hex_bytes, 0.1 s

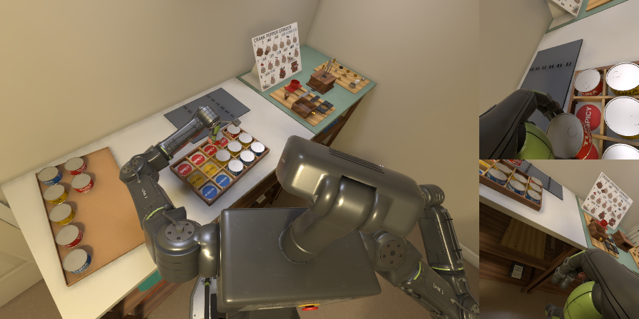R 537 707 405, -5 100 7, -44 -8 89, 28, tips 15 25 124, 24 68 125, 6 69 125, -10 40 66, -22 39 59. L -21 748 687, 0 100 -2, -7 -2 -100, 59, tips 15 -9 124, 24 -83 125, 6 -82 125, -10 -43 56, -22 -42 51. Base. Camera 851, 9 80 60, 99 -12 0

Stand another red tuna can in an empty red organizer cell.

800800800800800800B4280080080080080080080080080080080080080080080086676C8248017F578B8A0800800800800800800800800800800800800800800800800800800
